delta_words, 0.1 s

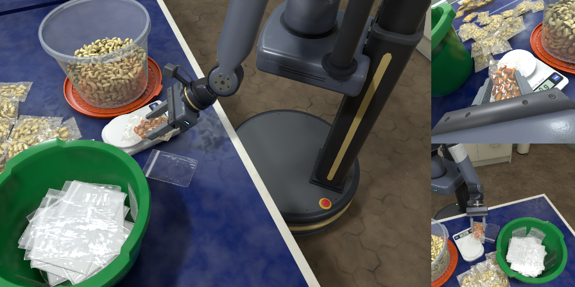R -156 656 555, -79 60 -10, -12 0 99, 50. Camera 1510, 0 80 61, 100 0 0

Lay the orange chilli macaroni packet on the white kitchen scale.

R left 41 down 9 away 22 cw 4 close 1
